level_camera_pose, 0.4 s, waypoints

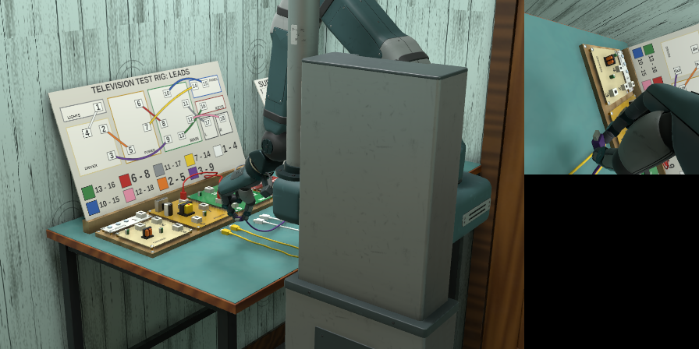R -51 612 1579, 12 92 36, -95 0 32, 2, tips 17 34 124, 17 58 126, 7 45 62. Base. Camera 698, 0 31 95, 100 0 0
R487653645512592536405500532002t500500500i500500500m500500500 B500500500

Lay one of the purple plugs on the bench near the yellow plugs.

R486666642510592538404499528000t501506498i500493498
